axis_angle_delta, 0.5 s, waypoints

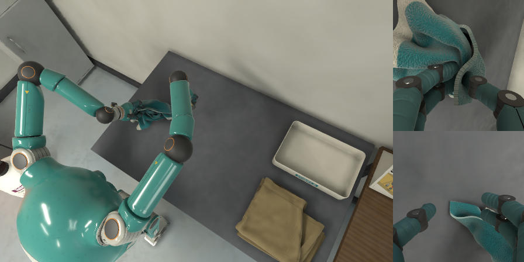R 625 -110 132, 0 0 -100, -95 33 0, 55, tips 0 -37 146, 12 35 146, -12 35 147. L 524 98 105, 63 -4 -78, 77 -6 63, 0, tips 0 10 146, 12 -9 148, -12 -6 147. Base. Camera 236 -533 1170, 28 29 -92, 53 -84 -10

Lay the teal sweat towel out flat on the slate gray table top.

right position: 1.5 1.9 -2.4; rotation: 0.03 -0.04 -1.00 4.9; gripper: 5.5; thumb: 0.0 0.0 0.0; index: 0.0 0.0 0.0; middle: 0.0 0.0 0.0
left position: 4.0 0.0 4.4; rotation: 0.05 0.96 0.27 15.1; gripper: 0.0; thumb: 0.0 -3.2 -2.1; index: 0.0 2.8 -1.6; middle: 0.0 2.6 -1.5
